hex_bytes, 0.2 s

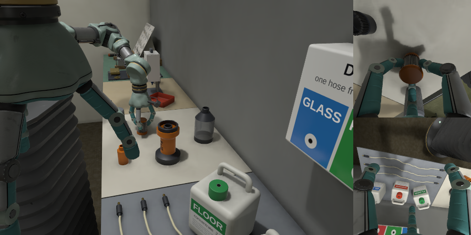R -127 166 212, 0 100 0, 7 0 100, 142, tips 0 -82 147, 71 41 147, -71 41 147. L -143 481 908, 0 100 0, -7 0 -100, 37, tips 0 25 146, 24 -14 146, -23 -14 146. Base. Camera 526, 1 44 90, 100 -2 0

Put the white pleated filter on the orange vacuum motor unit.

800800800800800800000800800800800800800800800800802807777800800800D798008008008008008007FF80380D800800800
